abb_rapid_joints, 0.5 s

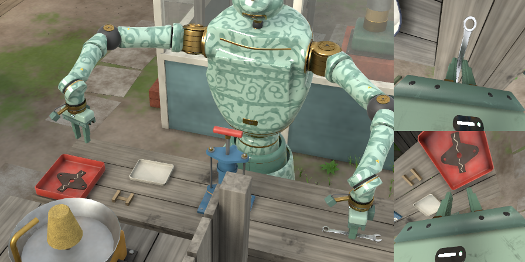R joints 122 68 -117 77 -111 98 -8, 529 -510 167, -1 1 -100, -25 -97 -1, 35. L joints 100 48 -100 57 124 -94 -48, 613 436 96, -2 -1 -100, -100 -8 2, 13. Torso joints 223. Base. Camera 1803 385 1316, -75 -28 -60, -33 94 -2
T_ROB_R: MoveAbsJ [121.5,67.5,-117.1,77.3,-110.6,98.5,-8.1], vmax, fine, tool0;
T_ROB_R: g_MoveTo 34.8;
T_ROB_L: MoveAbsJ [99.9,47.8,-100.2,57.2,123.9,-94.5,-48.2], vmax, fine, tool0;
T_ROB_L: g_MoveTo 12.6;
Set_torso [223.0];
Set_base [0.0,0.0,0.0];

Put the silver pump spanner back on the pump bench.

T_ROB_R: MoveAbsJ [121.5,67.5,-117.1,77.2,-110.5,98.5,-8.1], vmax, fine, tool0;
T_ROB_L: MoveAbsJ [89.0,38.7,-97.0,37.2,120.6,-85.3,-58.0], vmax, fine, tool0;
T_ROB_L: g_MoveTo 0.0;
